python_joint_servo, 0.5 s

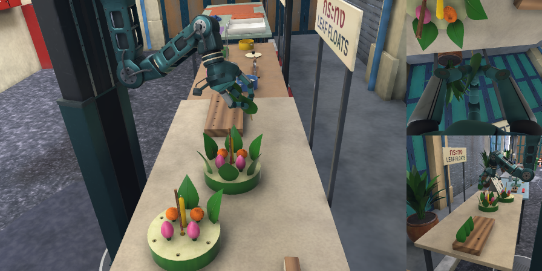R joints -12 -7 132 -21 -107 -70, 409 73 235, 46 38 -80, 4 89 45, 5, tips 0 -14 152, 8 5 151, -7 4 151. Torso joints 839. Base. Camera 690 -760 629, -40 77 -50, 90 42 -8
arm.servo_j([-0.205, -0.118, 2.295, -0.363, -1.872, -1.223])
arm.gripper.move(0.005)
arm.move_thumb(0.000, -0.014, 0.152)
arm.move_index(0.008, 0.005, 0.151)
arm.move_middle(-0.007, 0.004, 0.151)
torso.move(0.839)
base.move(0.000, 0.000, 0.000)

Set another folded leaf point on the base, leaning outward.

arm.servo_j([0.270, 0.003, 2.296, -0.310, -1.915, -1.492])
arm.gripper.move(0.000)
arm.move_thumb(0.000, -0.004, 0.147)
arm.move_index(0.006, 0.000, 0.149)
arm.move_middle(-0.003, -0.004, 0.147)
